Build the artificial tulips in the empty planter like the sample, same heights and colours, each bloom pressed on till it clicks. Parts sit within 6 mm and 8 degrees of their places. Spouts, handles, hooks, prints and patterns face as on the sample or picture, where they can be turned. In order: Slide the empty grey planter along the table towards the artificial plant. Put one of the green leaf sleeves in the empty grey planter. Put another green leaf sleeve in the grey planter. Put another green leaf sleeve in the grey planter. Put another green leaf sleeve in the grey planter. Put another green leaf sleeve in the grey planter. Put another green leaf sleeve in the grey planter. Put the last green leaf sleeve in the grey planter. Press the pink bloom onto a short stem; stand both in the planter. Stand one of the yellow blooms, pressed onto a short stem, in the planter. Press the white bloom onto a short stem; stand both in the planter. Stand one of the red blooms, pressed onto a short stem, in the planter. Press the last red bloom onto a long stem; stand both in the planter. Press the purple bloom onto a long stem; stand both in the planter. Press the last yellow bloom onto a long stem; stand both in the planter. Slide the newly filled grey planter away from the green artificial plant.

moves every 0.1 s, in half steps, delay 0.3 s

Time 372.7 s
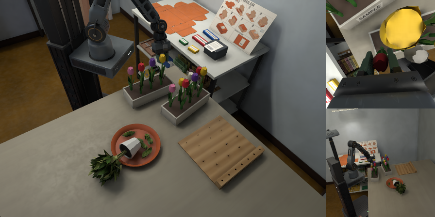C550 R512715517517591463410499456034e446607539

hold
hold
hold
R500482500
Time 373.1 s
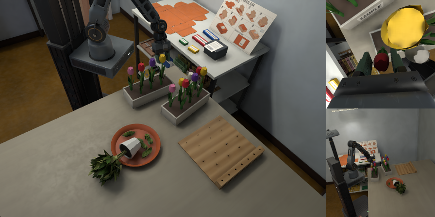C550 R512715517518591464410500456047e446607539

R500462500
R500448500
R496446499502500501500
R479452500507500504500
R455460497512502507500
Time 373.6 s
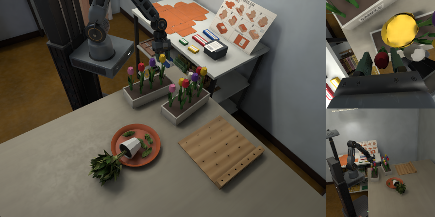C550 R512711517518591464410500456047e443606539

R429464488519502509500
R415464476524500511500
R423466454525500513500
R447468437525500513500
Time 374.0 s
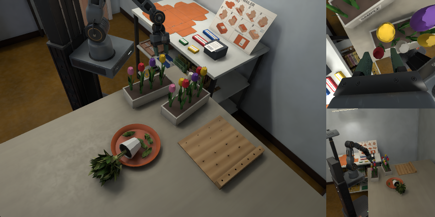C550 R509702517516593467410500456047e433604540

R485472423525500513500
R513476421524500511500
R528486435518500511500
R526492455512500507500
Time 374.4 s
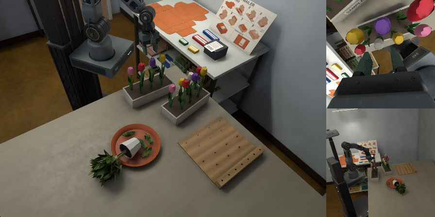C550 R494695510509598483410500456047e420603541

R516496478
R506498492502500501500
hold
hold
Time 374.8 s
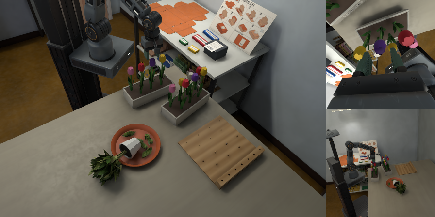C550 R496690496501600498410500456047e430604534

hold
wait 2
R499514502
R499530502
R499544502
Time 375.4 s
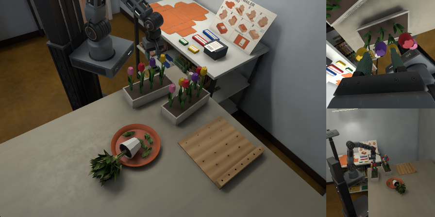C550 R497690494500600500410500456047e432604534

R498550501
R498544501
R500532500
R500516500
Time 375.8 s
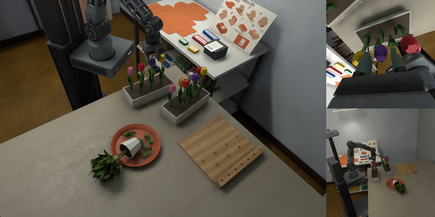C550 R497697495500600500410500456047e434605532

R500506500
hold
R500500500500500500484
hold
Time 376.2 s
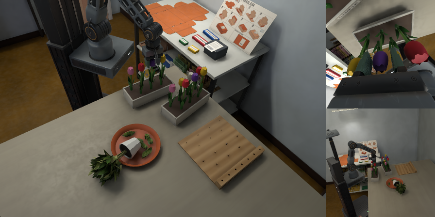C550 R497703495500600500410500456047e437605531

hold
hold
hold
hold
hold
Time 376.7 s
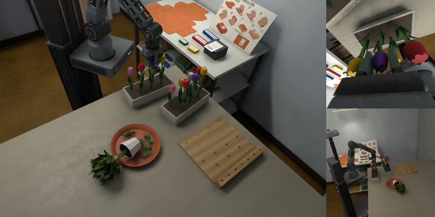C550 R497703495500600500410500456035e437605531

R497500497500500500496
R494500494
R491500492
R493500492
R494500495
R497500497497500503513
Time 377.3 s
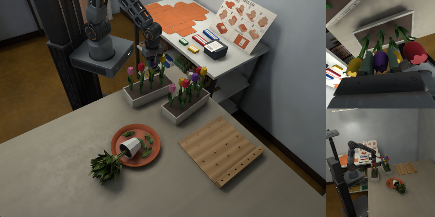C550 R497703494500600501410501456034e436605531

hold
hold
hold
hold
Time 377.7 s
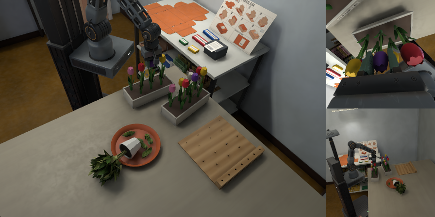C550 R496703493501600501410501456034e436605530

hold
hold
hold
R500484500
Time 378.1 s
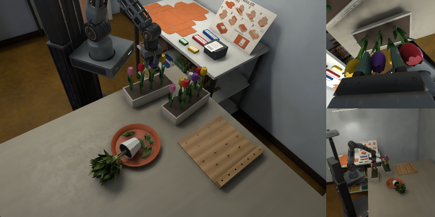C550 R495703493500600500410500456047e436605530

R500466500
R500450500
R499444498
R489450493
R476462484
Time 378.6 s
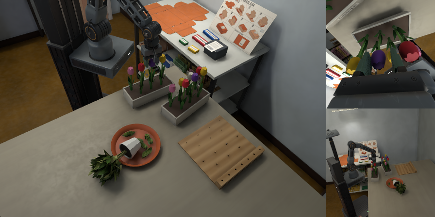C550 R495699493500600500410500456047e435605531

R460482472
R449500463
R452508465
R463508474
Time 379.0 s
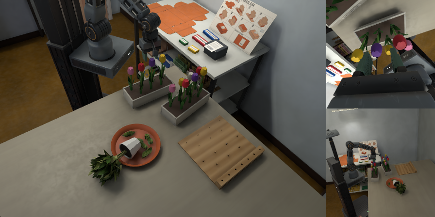C550 R493689491500600500410500456047e429604534

R481506487500500500500
hold
hold
R500500500
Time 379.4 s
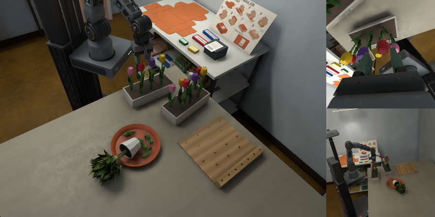C550 R484690485500600500410500456047e426603535

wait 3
R500514500
R499530498
R499544498
R499548498
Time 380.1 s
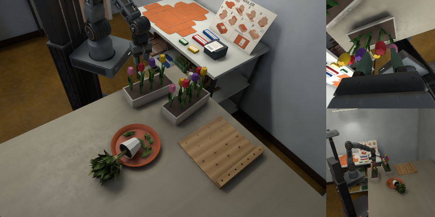C550 R483690484500600500410500456047e426603535

R500544500
R500532500
R500516500
hold
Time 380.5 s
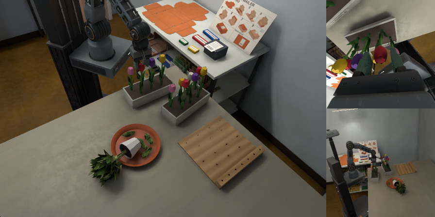C550 R483698484500600500410500456047e429604532

hold
R500500500500500500484
hold
hold
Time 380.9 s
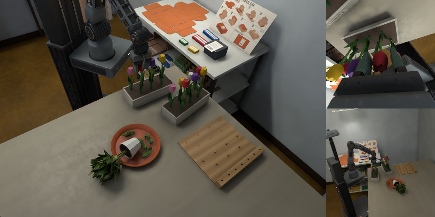C550 R483703484500600500410500456047e431604531

hold
hold
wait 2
R496500499
R491500499
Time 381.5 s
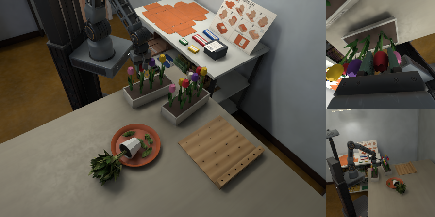C550 R483703484500600500410500456034e431604531

R489500497
R491500497
R493500498
R496500499499500502513
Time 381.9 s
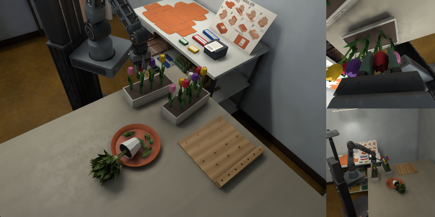C550 R482703484501600500410501456034e431604531

R498500499
hold
hold
hold
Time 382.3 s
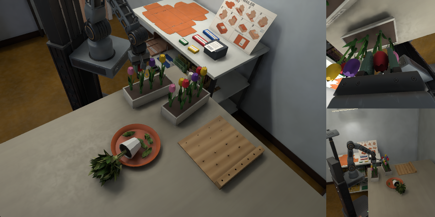C550 R481703484501600500410501456034e430604531

hold
hold
hold
R500482500
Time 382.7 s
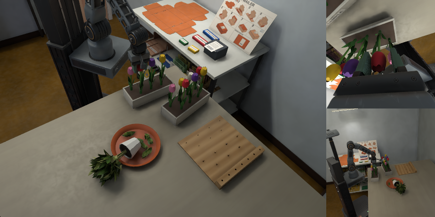C550 R480703483500600500410500456047e430604531

R500462500
R500444500
R499438498500502500533
R490442495500506500500
R475452487500512500500
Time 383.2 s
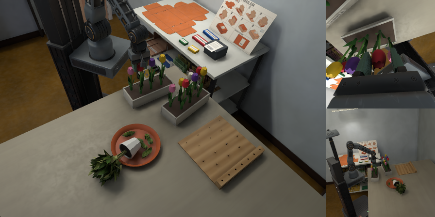C550 R481699483500600500410500456047e428604533

R452478473500518500500
R430504461500522500500
R417528454500526500500
R414540451500528500500
